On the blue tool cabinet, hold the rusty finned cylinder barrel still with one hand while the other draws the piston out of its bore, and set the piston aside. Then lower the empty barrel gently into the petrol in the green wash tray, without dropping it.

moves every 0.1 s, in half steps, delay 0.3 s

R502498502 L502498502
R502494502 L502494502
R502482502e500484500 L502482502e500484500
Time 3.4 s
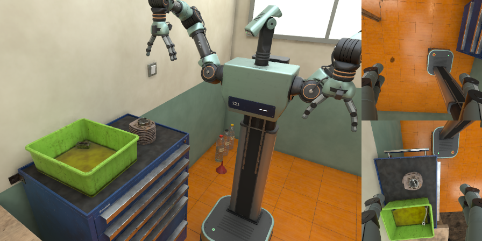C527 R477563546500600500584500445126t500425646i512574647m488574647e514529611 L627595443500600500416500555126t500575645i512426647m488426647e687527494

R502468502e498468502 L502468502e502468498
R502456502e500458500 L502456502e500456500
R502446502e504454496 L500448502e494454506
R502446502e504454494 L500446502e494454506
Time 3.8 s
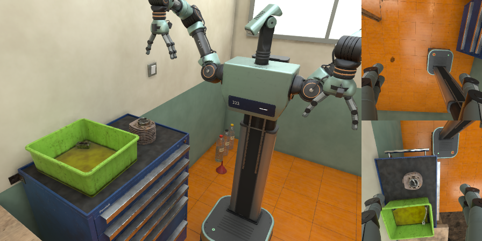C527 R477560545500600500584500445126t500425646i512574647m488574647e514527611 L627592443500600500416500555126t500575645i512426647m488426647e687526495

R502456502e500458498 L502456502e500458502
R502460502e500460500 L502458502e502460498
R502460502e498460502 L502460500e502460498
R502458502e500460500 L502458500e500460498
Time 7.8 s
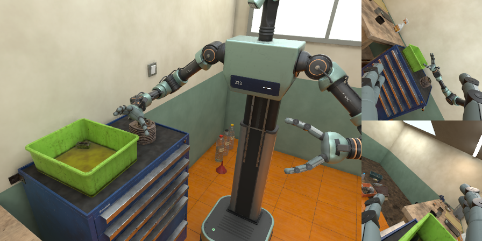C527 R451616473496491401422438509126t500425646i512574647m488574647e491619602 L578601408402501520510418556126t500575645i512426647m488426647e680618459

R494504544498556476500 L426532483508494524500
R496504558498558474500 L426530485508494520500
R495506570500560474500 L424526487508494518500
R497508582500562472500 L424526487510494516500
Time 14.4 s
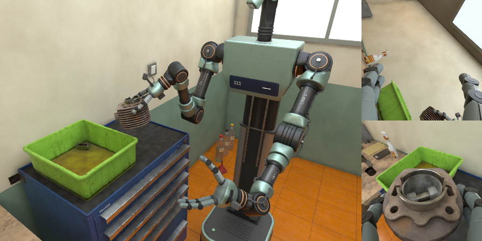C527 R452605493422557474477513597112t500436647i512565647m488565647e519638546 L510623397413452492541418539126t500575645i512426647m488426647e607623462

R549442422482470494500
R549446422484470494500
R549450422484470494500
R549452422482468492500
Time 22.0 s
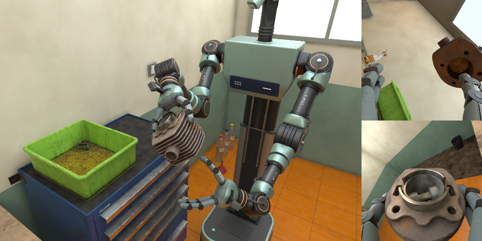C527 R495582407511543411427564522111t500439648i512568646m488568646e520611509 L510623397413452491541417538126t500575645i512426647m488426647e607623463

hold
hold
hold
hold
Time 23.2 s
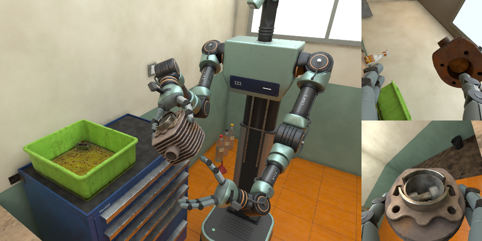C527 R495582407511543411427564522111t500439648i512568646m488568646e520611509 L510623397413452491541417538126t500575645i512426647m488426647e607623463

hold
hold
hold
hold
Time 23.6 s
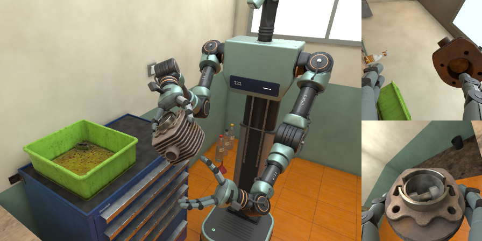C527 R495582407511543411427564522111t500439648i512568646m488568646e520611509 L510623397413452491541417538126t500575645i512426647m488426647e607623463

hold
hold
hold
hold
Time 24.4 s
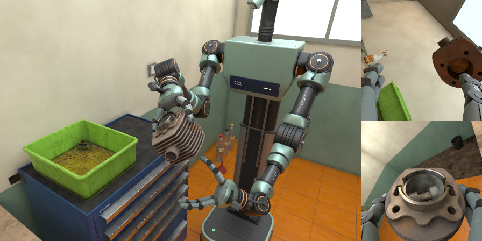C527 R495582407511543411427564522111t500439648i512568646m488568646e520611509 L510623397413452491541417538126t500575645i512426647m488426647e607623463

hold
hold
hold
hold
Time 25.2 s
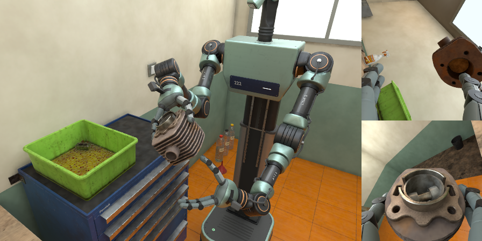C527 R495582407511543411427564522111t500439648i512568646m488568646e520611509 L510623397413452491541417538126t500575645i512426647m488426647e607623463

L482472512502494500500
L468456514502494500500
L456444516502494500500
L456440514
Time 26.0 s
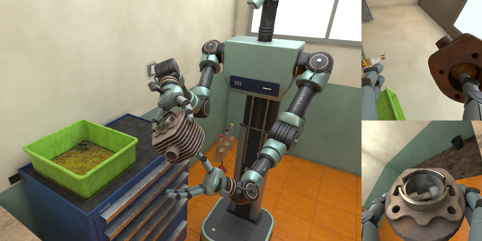C527 R495582407511543410427564522111t500439648i512568646m488568646e520611509 L500613398413453486539417539126t500575645i512426647m488426647e602623467

L478460510
L474456508t500498501
L474456508
L474458508
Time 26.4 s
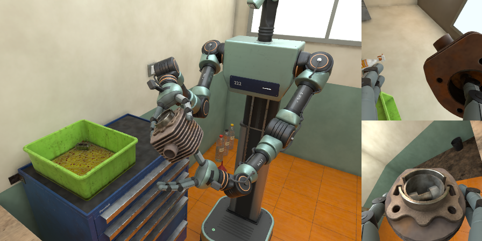C527 R494581407511543410426564522111t500440648i512568646m488568646e519611509 L493606399413452486540417539126t500577645i512426647m488426647e597618466

L476460508t500497501
L480462508
L486470506
L490476506
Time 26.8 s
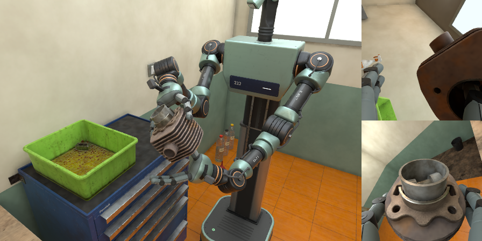C527 R494581407511542410426564522111t500440648i512568646m488568646e519611509 L489601399414451487541417539126t500577645i512426647m488426647e594615465

Lt500496502
hold
Lt500496502
Lt500495502
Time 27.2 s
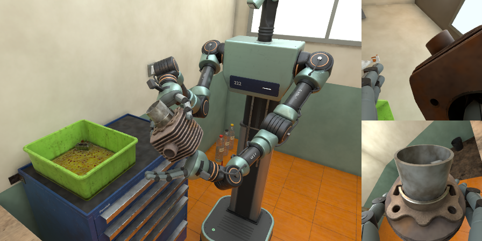C527 R494581407511542410426564522111t500440648i512568646m488568646e519611509 L487598399414451487541418539126t500577645i512426647m488426647e593613464

hold
hold
Lt500495502
L502490506
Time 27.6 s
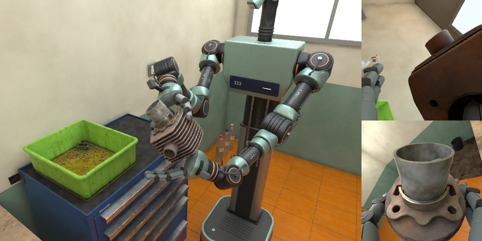C527 R494581407511543410426564522111t500440648i512568646m488568646e519611509 L487598399414451487541418539126t500576645i512426647m488426647e593613464

L512500506
R512492506498500498500 L528518504t500495502
L546542502
L560558503t500501500
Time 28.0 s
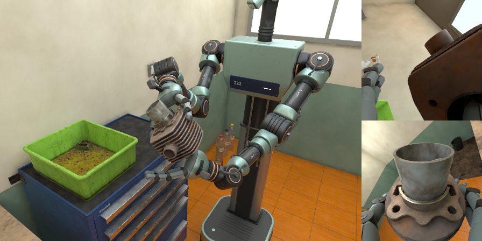C527 R494581407511543410426564522111t500440648i512568646m488568646e519611509 L487598399414451487541418539126t500575645i512426647m488426647e593613464

L564558505t500503499
L556550506t500504498
L540534506
L530516506494502498500t500493499i500509500m500509500
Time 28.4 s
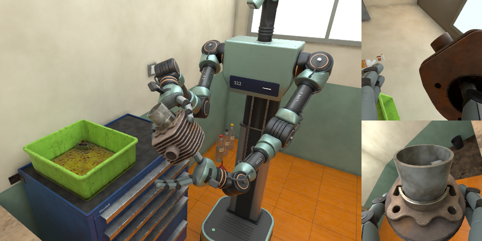C527 R495582407511543410427565522111t500440648i512568646m488568646e520611509 L495607399413452486539417539126t500571647i512426647m488426647e598620466

R502482508498500502500 L528502504484506494500t500488500i500512500m500512500
R502480506498496506500 L534496504472512488500t500488500i500511500m500511500
R504478504500488514500 L542492504460518480500t500491500i500511500m500511500
R502478504504484522500 L546490504452524476500t500493500i500511500m500511500
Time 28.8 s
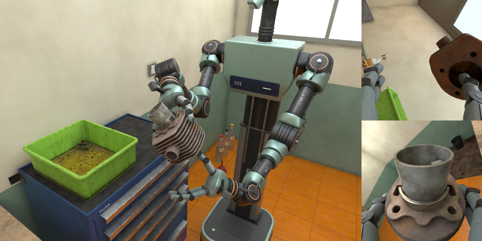C527 R495582407511543410427565522111t500440648i512568646m488568646e520611509 L503616398413453487539417540126t500573646i512429647m488429647e604624467

R502478502506482526500 L542486506452526472500t500495500i500511500m500511500
R502486504506480528500 L538480506452526470500t500494500i500511500m500511500
R502496510504478528500 L532476506454524470500t500494500i500504500m500504500
R502506514502478528500 L530472506456522470500t500492500i500504500m500504500
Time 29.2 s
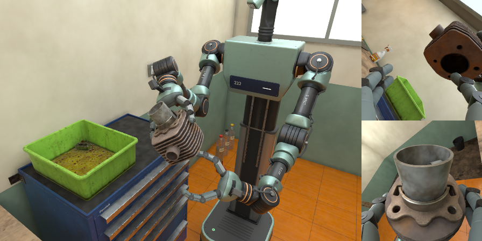C527 R495582406514548413417554517111t500440648i512568646m488568646e518607507 L512617399406469514533427560095t500558646i512446647m488446647e611620456

R504514514502480528500 L530468504460522470500t500497500i500500499m500500499
R506526514502480528500 L528466500462520472500t500491500i500511499m500511499
R506542512502478530500 L526462496462518472500t500500499i500502500m500502500
R506552512500478528500 L518464498464516476500t500499499i500501500m500501500
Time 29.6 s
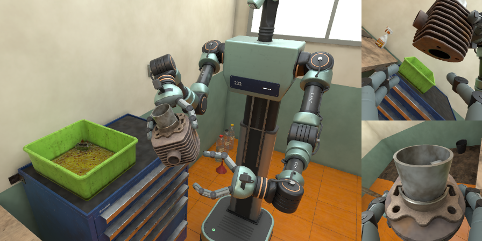C527 R495585406516555418406534504111t500439648i512568646m488568646e517606507 L518614399407499536530442576080t500550646i512453647m488453647e613611447

R506560514498478528500 L506462500464514478500t500500499i500497500m500497500
R504570516498478530500 L492462506462512478500t500498500i500498500m500498500
R504576516496480528500 L476466512462512478500
R504578516494480526500 L458468520464510478500
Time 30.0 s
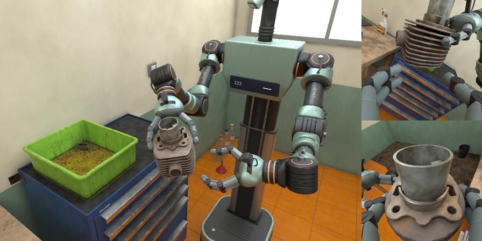C527 R496597407517560421402515490111t500439648i512568646m488568646e518610508 L522608397414526544530457585074t500548645i512457646m488457646e611603442

R504568514494482524500 L446472528466506478500
R502546512496488518500 L446478532468504480500
R502516510498494510500 L456482530474502484500
R502492508498498506500 L476488520484502490500
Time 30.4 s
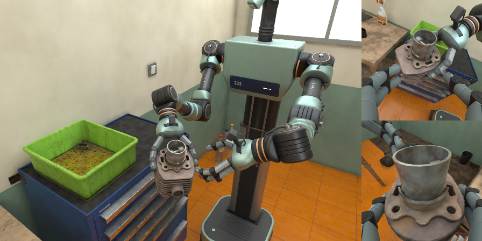C527 R496619408517562423404492472111t500439648i512567646m488567646e523620516 L515602398426554539532478592073t500546645i512456646m488456646e599588442

L496490512492500496500
hold
hold
hold
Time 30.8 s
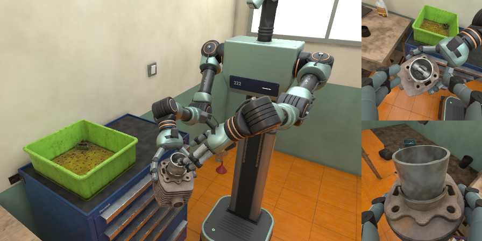C527 R496626409517563424406486468111t500439647i512567646m488567646e524622517 L506600401433567531533489594073t500546645i512455646m488455646e593583445

hold
hold
hold
hold
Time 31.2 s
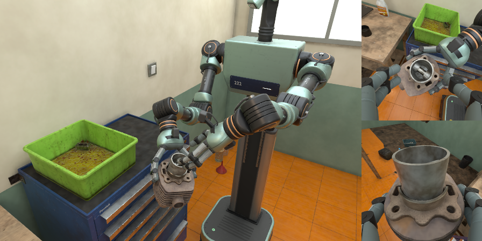C527 R496626408516563424406486468111t500439647i512567646m488567646e524622517 L506600401433568530532490594073t500546645i512455646m488455646e593583445

R504480508
hold
hold
hold
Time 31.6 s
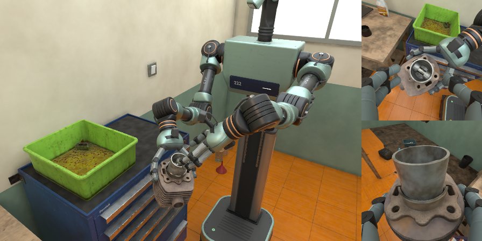C527 R496626409516563424406486468111t500439647i512567646m488567646e524622517 L506600401433568530532490594073t500546645i512455646m488455646e593583445

hold
hold
hold
hold
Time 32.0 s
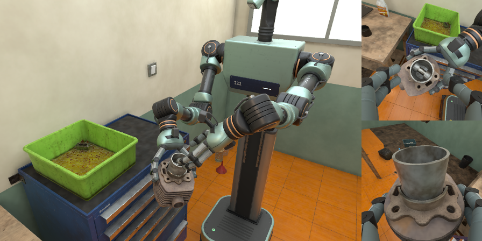C527 R496626409516563424406486468111t500438647i512567646m488567646e524622517 L506600401433568530532490594073t500546645i512455646m488455646e593583445

hold
hold
hold
hold
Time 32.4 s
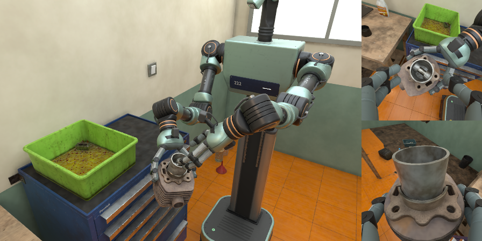C527 R496626409516563424406486468111t500438647i512567646m488567646e524622517 L506600401433568530532490594073t500546645i512455646m488455646e593583445

hold
hold
hold
hold
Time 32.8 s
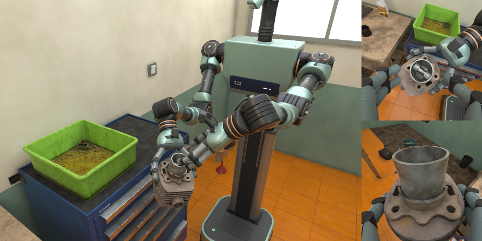C527 R496626409516563424406486468111t500438647i512567646m488567646e524622517 L506600401433568530532490594073t500546645i512455646m488455646e593583445

hold
hold
hold
hold
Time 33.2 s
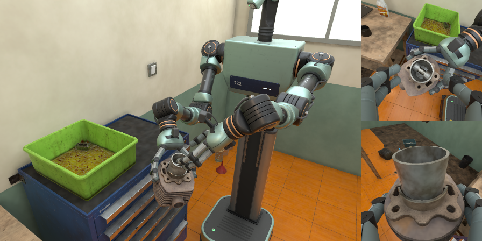C527 R496626409516563424406486468111t500438647i512567646m488567646e524622517 L506600401433568530532490594073t500546645i512455646m488455646e593583445

hold
hold
hold
hold
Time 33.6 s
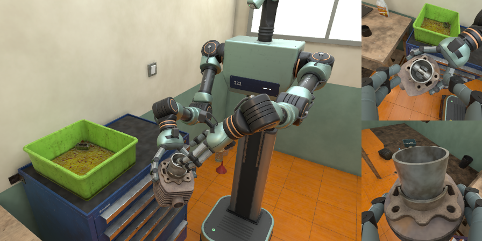C527 R496626409516563424406486468111t500438647i512567646m488567646e524622517 L506600401433568530532490594073t500546645i512455646m488455646e593583445

hold
hold
hold
hold
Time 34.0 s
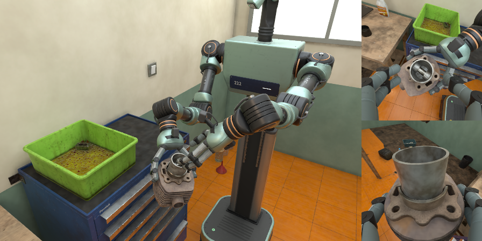C527 R496626409516563424406486468111t500438647i512567646m488567646e524622517 L506600401433568530532490594073t500546645i512455646m488455646e593583445

hold
hold
hold
hold
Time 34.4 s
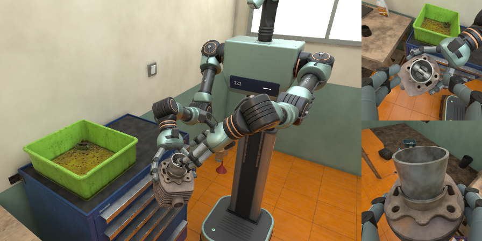C527 R496626409516563424406486468111t500438647i512567646m488567646e524622517 L506600401433568530532490594073t500546645i512455646m488455646e593583445

hold
hold
hold
hold
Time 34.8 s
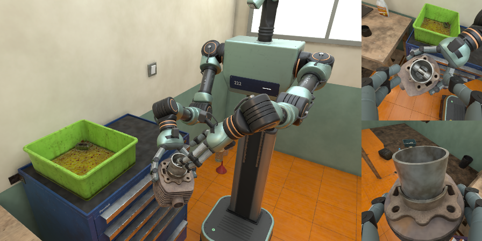C527 R496626409516563424406486468111t500438647i512567646m488567646e524622517 L506600401433568530532490594073t500546645i512455646m488455646e593583445

hold
hold
L502504510502500500500
L498514512504500500500
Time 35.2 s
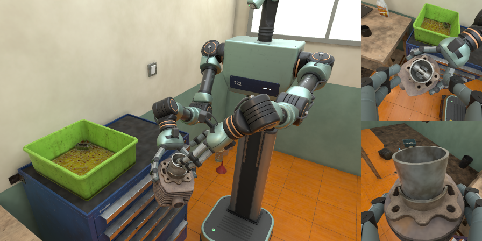C527 R496626409516563424406486468111t500438647i512567646m488567646e524622517 L506600401433568530532490594073t500546645i512455646m488455646e593583445

L492526514504500500500
L486536516506500502500t500496500i500504500m500504500
L484536516506500502500t500488500i500512500m500512500
L488528518t500488500i500512500m500512500
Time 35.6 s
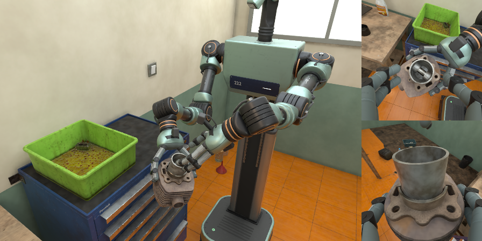C527 R496626409516563424406486468111t500438647i512567646m488567646e524622517 L505603402433567532532488594073t500546645i512455646m488455646e592583445

L494516518t500488500i500512500m500512500
L498508516t500499500i500500499m500500499
Lt500489498i500506499m500506499
Lt500470490i500520495m500520495
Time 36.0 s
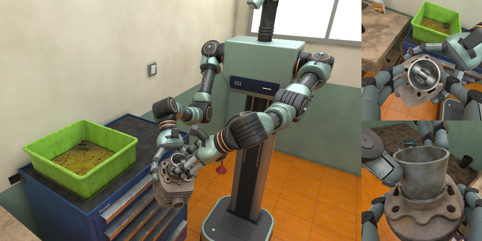C527 R496626409516563424406486468111t500438647i512567646m488567646e524622517 L500611403433566534532484593053t500537645i512466647m488466647e591581446

Lt500455478i500533488m500534488
Lt500455476i500534487m500535486
Lt500453475i500537485m500539485
Lm500539484
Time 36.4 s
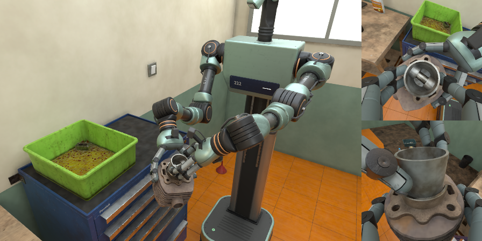C527 R496626409516563424406486468111t500438647i512567646m488567646e524622517 L499612404433566534532485593047t500533645i512470646m488469646e591580446

hold
L508492508
L510488508
L512484506
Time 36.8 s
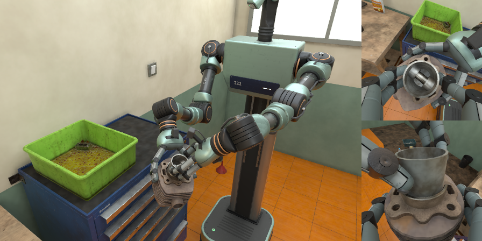C527 R496626409516563424406486468111t500438647i512567646m488567646e524622517 L499612404433566534532484593045t500532644i512470646m488469646e591580446

L512480506
L512476504
L514474504
L514470502
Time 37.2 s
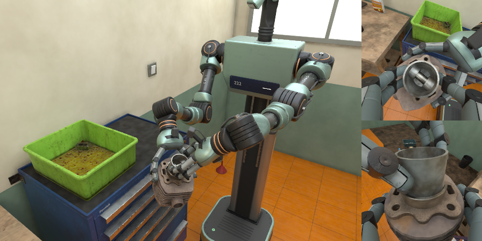C527 R496626408516563424406486468111t500438647i512567646m488567646e524622517 L499612404433566534532484593045t500532644i512470646m488469646e591580446

L514464502
L516458500
L518454498
L518450498
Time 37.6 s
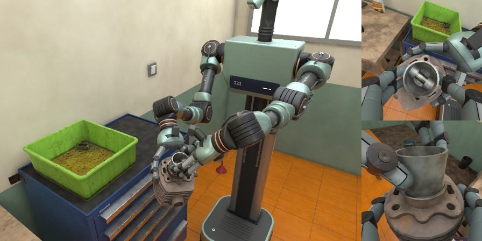C527 R497624408516562423406485468111t500438647i512567646m488567646e524621516 L500609403433566535532484593045t500532644i512470646m488469646e591578445

L518452498
L518452498
L518452498
L516472506
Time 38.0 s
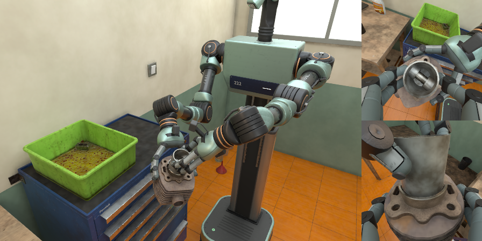C527 R497624408516562423406485468111t500438647i512567646m488567646e524621516 L501605402433566534532484593045t500532644i512470646m488469646e591576445

L514480510
hold
L510492512
hold
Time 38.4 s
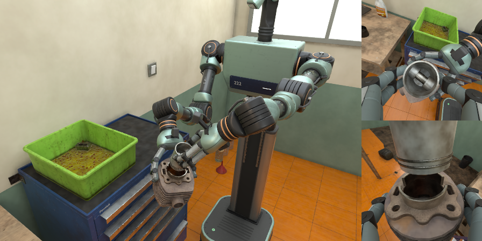C527 R496626409516562424406486468111t500438647i512567646m488567647e524622517 L502598400433566534532485593045t500531644i512470646m488469646e592570443

hold
hold
hold
hold
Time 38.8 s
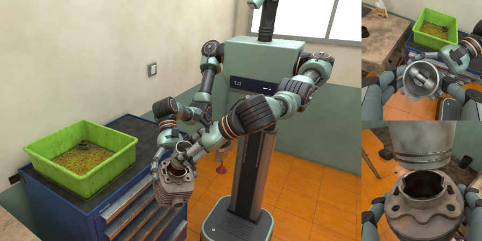C527 R496626409516563424406486468111t500438647i512567646m488567647e524622517 L503598400433566534532485593045t500531644i512470646m488469646e592570443

hold
hold
hold
R502484508498500504500
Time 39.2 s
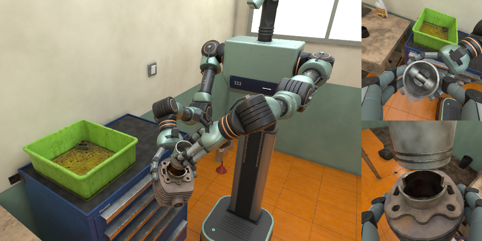C527 R496626409516563424406486468111t500438647i512567646m488567647e524622517 L503598400433566534532485593045t500531644i512470646m488469646e592570443

hold
hold
hold
hold
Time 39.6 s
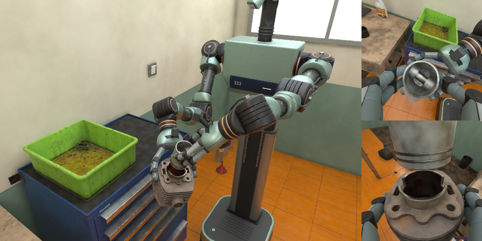C527 R496626409516563424406485468111t500438647i512567646m488567647e524622517 L503598400433566534532485593045t500531644i512470646m488469646e592570443

hold
hold
hold
hold
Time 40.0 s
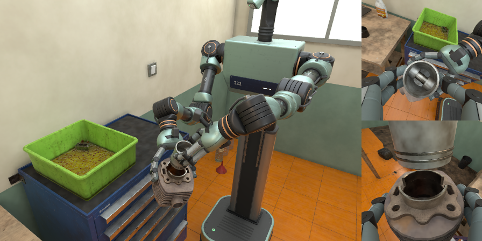C527 R496626409516563424407485468111t500438647i512567646m488567647e524622517 L503598400433566534532485593045t500531644i512470646m488469646e592570443

hold
hold
hold
hold
